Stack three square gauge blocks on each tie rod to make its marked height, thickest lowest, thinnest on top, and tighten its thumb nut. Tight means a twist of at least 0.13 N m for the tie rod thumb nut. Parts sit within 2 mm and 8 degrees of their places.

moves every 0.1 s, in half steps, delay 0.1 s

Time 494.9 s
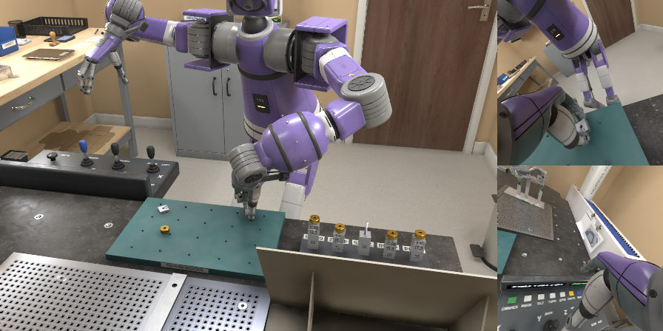C529 R400607556500600500427500432096t515488623i521606624m504606625r487607622e399584643 L501667485500600500510500400021t515473625i524436626m506436626r490460566e564591477

Lt501488496i499504498m500504497r500500497
Lt501485496i499506498m500506497
Lr500500497
Li499507498m499507498r500500497
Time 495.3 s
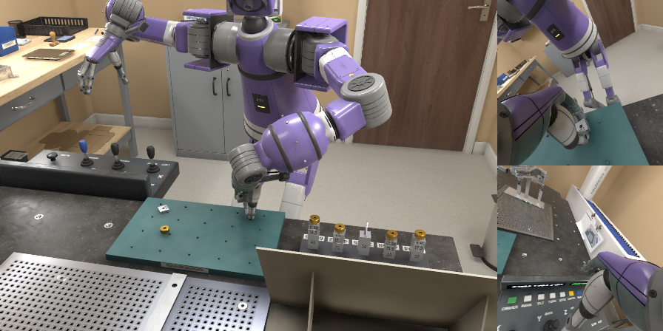C529 R400607556500600500427500432096t515488623i521606624m504606625r487607622e399584643 L501667485500600500510500400020t515470624i524436625m507436625r490460563e564591477

hold
L500498500r500500497
L500490500
L502480500500498500500r500499497
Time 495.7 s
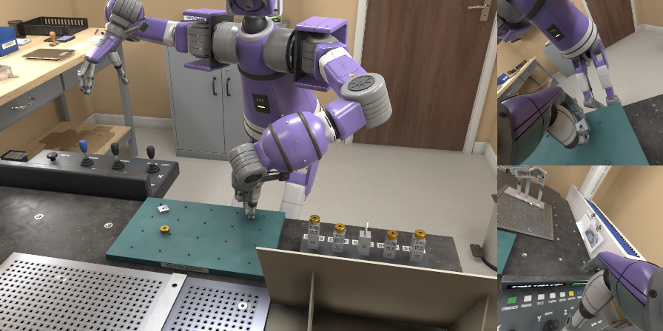C529 R400607556500600500427500432096t515488623i521606624m504606625r487607622e399584643 L501666485500600500510500400019t515471624i524436625m506436625r490460559e564591477

L507472496500490500500e517480503
L512468491500482500500
L520472488500474500500r500499498
L526480486500468500500
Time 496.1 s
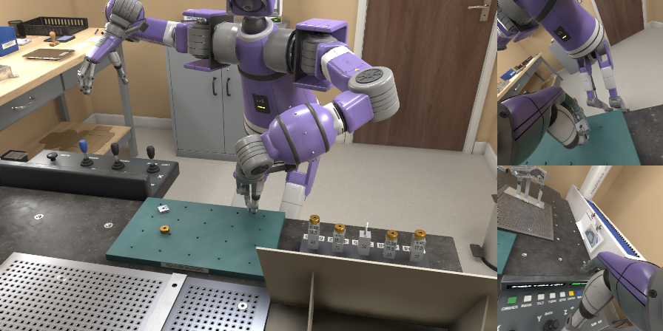C529 R400607556500600500427500432096t515488623i521606624m504606625r487607622e399584642 L504660483500600500522500403019t515471624i524436625m506436625r490459557e571587478

L527484484500466500500
L527486484500464500500r500499499
L529488484500464500500
L529490484502464500500e548492522
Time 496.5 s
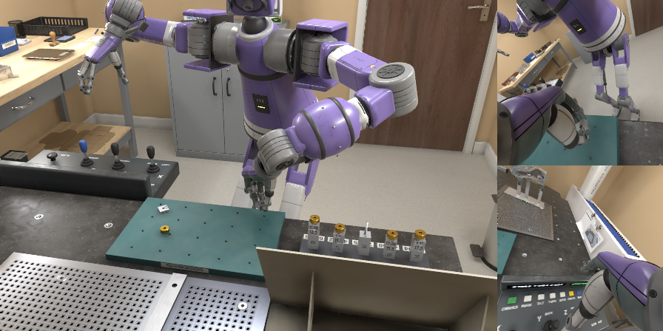C529 R400607556500600500427500432096t515488623i521606624m504606625r487607622e399584642 L510657480500600500547500412019t515471624i524436625m506436625r490457555e582586482

L529488482500464500500e544490523
L527488482500466500500
L527488484500464500500
L527488484500464500500
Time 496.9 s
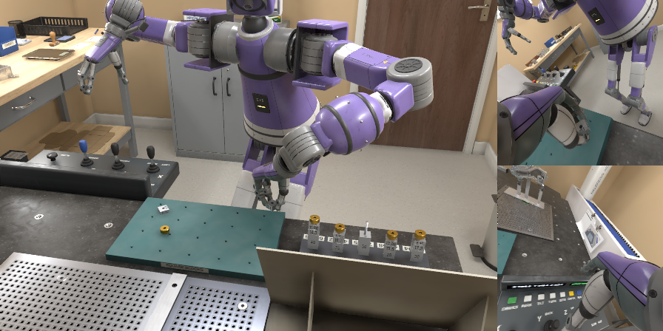C529 R400608556500600500427500432096t515488623i521606624m504606625r487607622e399584643 L516655476500600500570500429019t515471624i524436625m506436625r490457555e592585488

L527488484500466500500
L529488482500464500500
L527488484500464500500
L527488484500464500500
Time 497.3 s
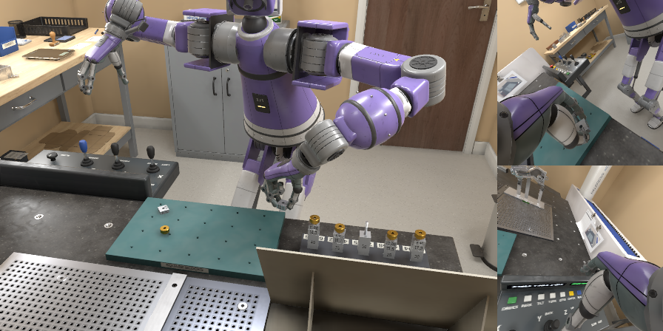C529 R400607556500600500427500432096t515488623i521606624m504606625r487607622e399584643 L522652472500600500587500450019t515471624i524436625m506436625r490457555e601586495

L527488484500464500500
L529488483500464500500
L529488483500466500500
L529488483500464500500
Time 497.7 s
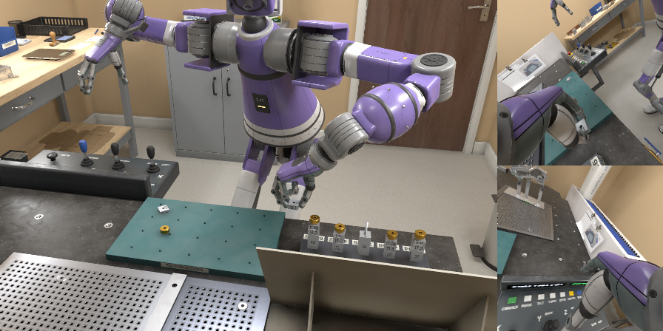C529 R400607556500600500427500432096t515488623i521606624m504606625r487607622e399584643 L529649468500600500597500476019t515471624i524436625m506436625r490457555e609587502

L527488482500464500500
L527488482500464500500t500487496
L527488484500464500500
L527488484500464500500
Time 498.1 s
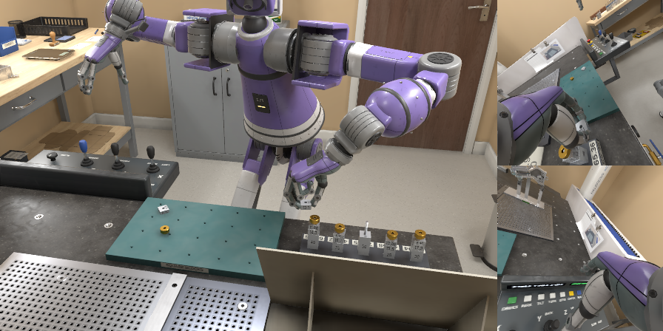C529 R400607556500600500427500432096t515488623i521606624m504606625r487607622e399584643 L535647464500600500600500504019t515470624i524436625m506436625r490457555e614588509

L527488484500466498500
L527488484500464498500
L527488484500464500500e515512530
L527488484500464500500e515512530
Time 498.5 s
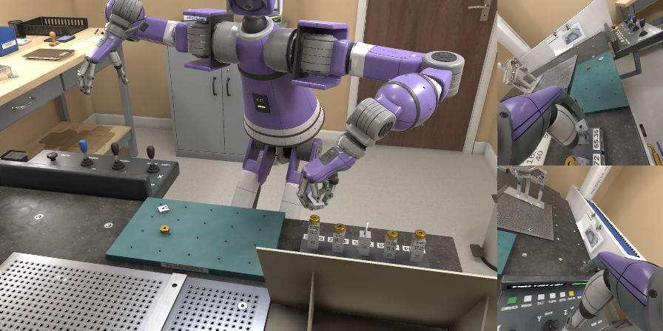C529 R400607556500600500427500432096t515488623i521606624m504606625r487607622e399584642 L541644461500600500595500531019t515470624i524436625m506436625r490457555e618590516

L527488484500466500500e511510524
L527488482500466500500
L529490482500464500500
L527488484500464500500
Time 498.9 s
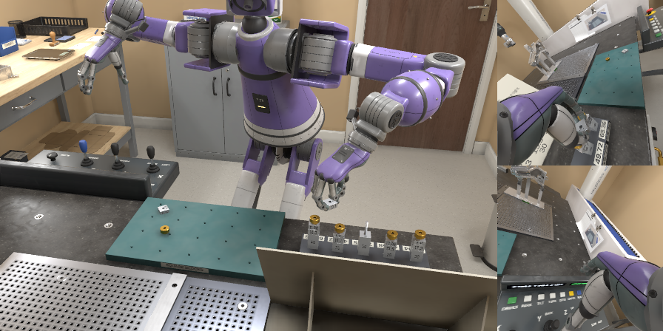C529 R400607556500600500427500432096t515488623i521606624m504606625r487607622e399584643 L547642457500600501583500555019t515470624i524436625m506436625r490457555e620591520

L529488483500464498500
L527488484500464498500
L527488484500464500500
L527488484500464500500
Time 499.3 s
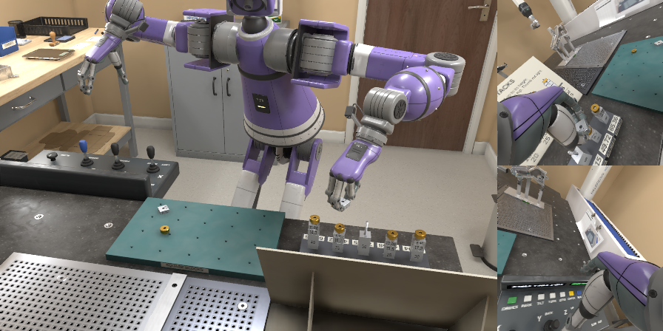C529 R400607556500600500427500432096t515488623i521606624m504606625r487607622e399584643 L553639453500600501565500576019t515470624i524436625m506436625r490457555e622592524

L529488483500464500500
L527488484500464500500e499510504
L527492484500464498500e500508502
L527494482500464498500
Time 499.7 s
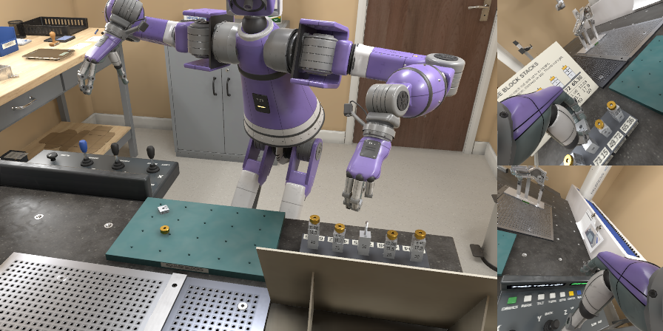C529 R400607556500600500427500432096t515488623i521606624m504606625r487607622e399584643 L559637449500600500541500591019t515470624i524436625m506436625r490457555e622593525

L525504484500468500500
L522514487500474500500
L517522492500480498500
L509524494500488498500
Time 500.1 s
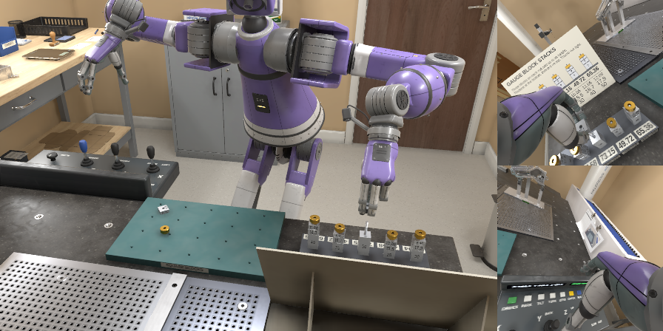C529 R400607556500600500427500432096t515488623i521606624m504606625r487607622e399584643 L564639446500600501521499598019t515470624i524436625m506436625r490457555e622592524

L503520497500494500500
L502516500
L500508500
hold
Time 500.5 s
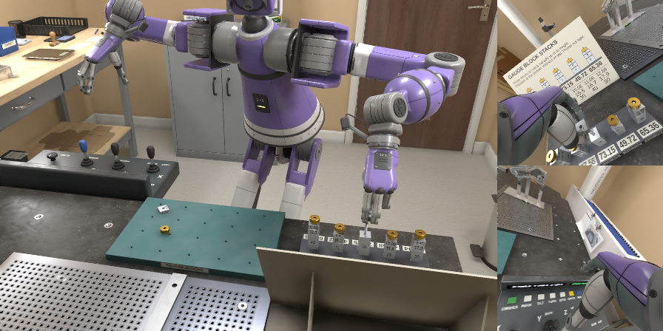C529 R400607556500600500427500432096t515488623i521606624m504606625r487607622e399584643 L565643446500600501519499598019t515470624i524436625m506436625r490457555e622592524

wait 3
L498502500
L496506501
L494508501
L496510501
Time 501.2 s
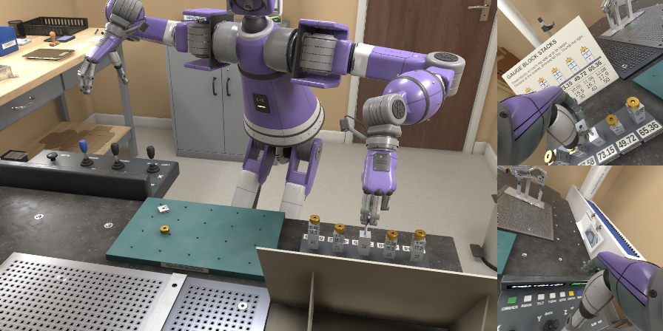C529 R400607556500600500427500432096t515488623i521606624m504606625r487607622e399584643 L564644446500600501519499598019t515470624i524436625m506436625r490457555e622592524

L500512500
L500512500
L500510502
L500510500
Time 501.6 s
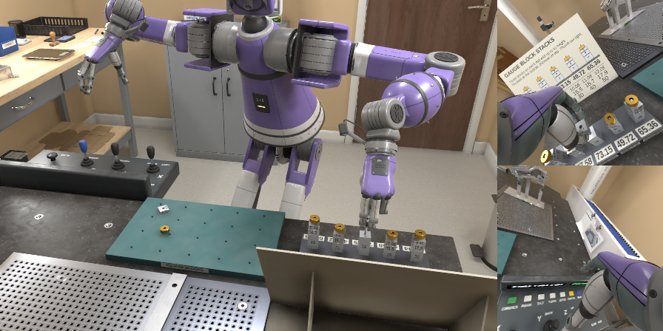C529 R400607556500600500427500432096t515488623i521606624m504606625r487607622e399584643 L564646446500600501519499598019t515471624i524436625m506436625r490457555e622592524

L500510500
L500510500
L500512500
L500512500
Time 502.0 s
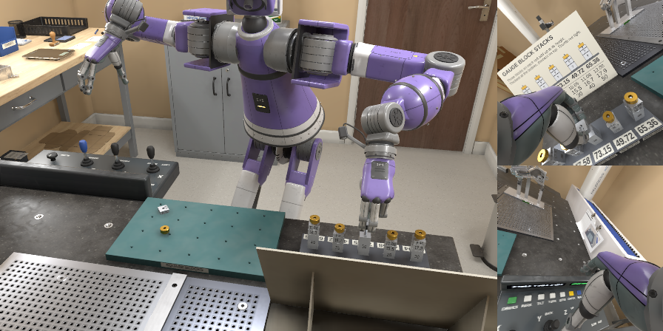C529 R400607556500600500427500432096t515488623i521606624m504606625r487607622e399584643 L564648446500600500519500598019t514471624i523436625m506436625r490457555e622592523

L500514500
L500512500
L500510500
L500510500
